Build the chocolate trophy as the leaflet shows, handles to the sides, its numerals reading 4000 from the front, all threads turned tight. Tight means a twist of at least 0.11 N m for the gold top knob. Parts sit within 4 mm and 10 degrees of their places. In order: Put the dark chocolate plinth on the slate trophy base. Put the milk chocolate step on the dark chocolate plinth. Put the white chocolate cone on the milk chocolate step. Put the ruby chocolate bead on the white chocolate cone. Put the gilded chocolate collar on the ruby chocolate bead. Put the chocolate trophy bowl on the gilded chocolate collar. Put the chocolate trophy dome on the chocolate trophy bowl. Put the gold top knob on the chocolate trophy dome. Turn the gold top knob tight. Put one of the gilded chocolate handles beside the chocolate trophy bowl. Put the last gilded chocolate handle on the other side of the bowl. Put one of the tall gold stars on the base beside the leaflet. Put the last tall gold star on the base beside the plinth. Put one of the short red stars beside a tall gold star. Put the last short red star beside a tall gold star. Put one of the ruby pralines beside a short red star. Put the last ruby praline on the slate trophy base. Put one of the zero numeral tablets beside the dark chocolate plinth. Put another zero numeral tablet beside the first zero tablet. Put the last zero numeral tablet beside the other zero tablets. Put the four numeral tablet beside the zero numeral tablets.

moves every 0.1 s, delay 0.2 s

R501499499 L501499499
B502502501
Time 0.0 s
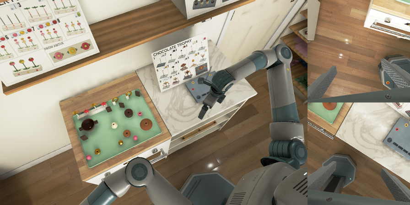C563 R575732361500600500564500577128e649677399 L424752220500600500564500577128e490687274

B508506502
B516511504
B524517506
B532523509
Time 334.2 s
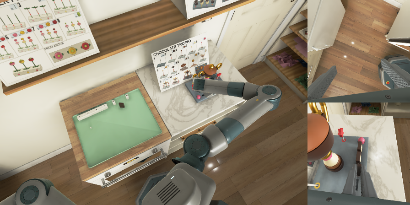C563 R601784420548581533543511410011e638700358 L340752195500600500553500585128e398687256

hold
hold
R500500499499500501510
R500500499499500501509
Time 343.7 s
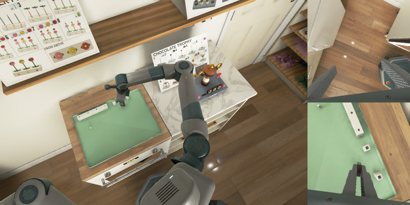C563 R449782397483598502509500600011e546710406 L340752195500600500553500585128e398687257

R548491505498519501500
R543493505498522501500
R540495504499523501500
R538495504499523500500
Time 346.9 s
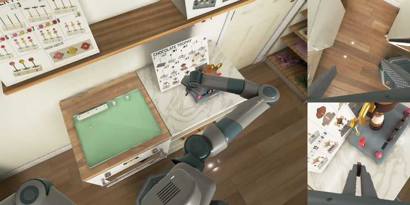C563 R562771410504596528577515437011e638702359 L340752195500600500553500585128e398687256

R544501504502523500500
R547506506502519500500
R549512507501515500500
R540518507501509500500
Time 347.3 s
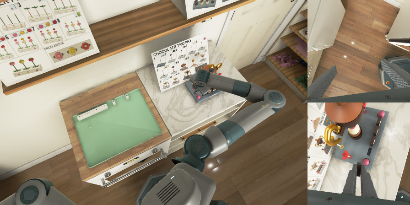C563 R576771412512595528555517418011e642702352 L340752195500600500553500585128e398687256

R528520507e506505488 Le500500500
R514515504
hold
R501501499
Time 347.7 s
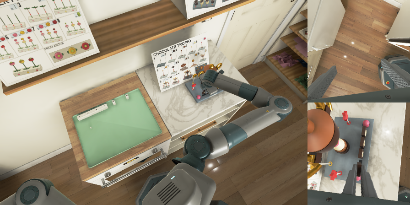C563 R590777414516595526543517412011e646702344 L340752195500600500553500585128e398687256

hold
hold
R500501498
R499504499500501501500
R499506499
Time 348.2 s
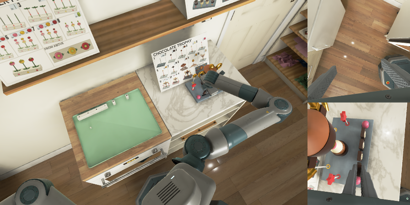C563 R592779415516595527544518412011e646703343 L340752195500600500553500585128e398687256

R499506499
R500505498
R500503498
R500502498
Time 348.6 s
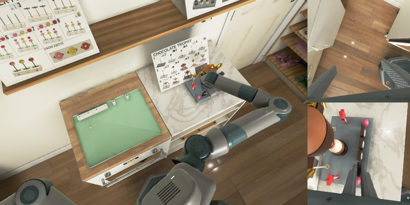C563 R591781415515595526543518411011e646704344 L340752195500600500553500585128e398687256

R500502499
hold
R500501498
R500500496
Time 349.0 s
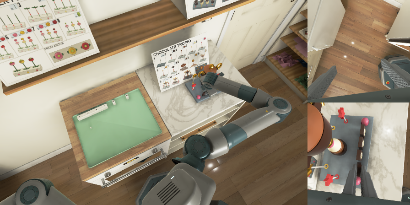C563 R591783415515595527543518411011e646704344 L340752195500600500553500585128e398687256

R499500495499500500500
R499501497498500500500
R499502499496500500500
R500504501492499500500
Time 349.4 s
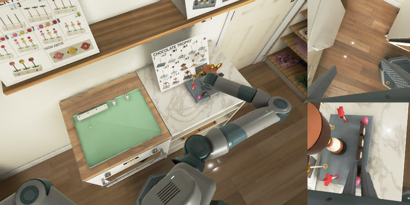C563 R591783414516595526543518411011e646704344 L340752195500600500553500585128e398687256

R500505502490499501500
R500506502489499501500
R500506501491500500500
R500504500495500500500
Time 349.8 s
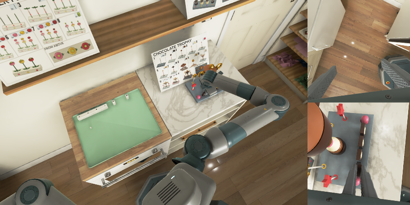C563 R591784415516597519543511411011e644703348 L340752195500600500553500585128e398687256

hold
hold
hold
R500499498500500500510
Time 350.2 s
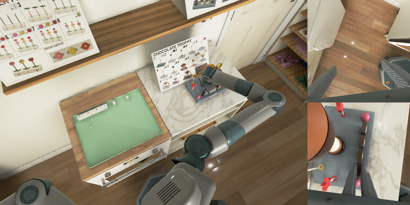C563 R591786416515598512543504410011e642703351 L340752195500600500553500585128e398687256

R500499498500500500509
R500499499
Re499505502
hold
